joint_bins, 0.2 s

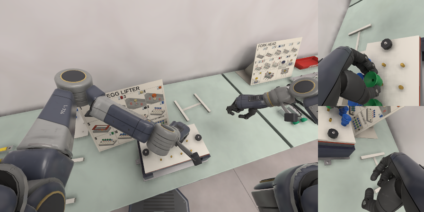R joints 85 75 -82 89 108 -79 -64, 421 -362 193, 1 0 -100, 42 91 1, 7, tips 17 30 107, 18 63 108, 7 43 74, -10 40 66, -21 39 59. L joints 4 84 -106 117 40 -72 85, 317 -92 152, 0 0 -100, -77 64 0, 20, tips 15 -28 125, 24 -63 125, 6 -64 125, -10 -43 56, -22 -42 51. Torso joints 669. Base. Head 0 52. Camera 108 -2 673, 61 0 -79, 0 -100 0

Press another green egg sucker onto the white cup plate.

128 128 128 128 128 128 128 20 128 128 128 128 128 128 128 128 128 128 128 128 128 128 128 130 127 126 128 126 129 128 14 128 128 128 128 128 128 128 128 128 128 128 128 128 128 128 128 128 128 128 128 128
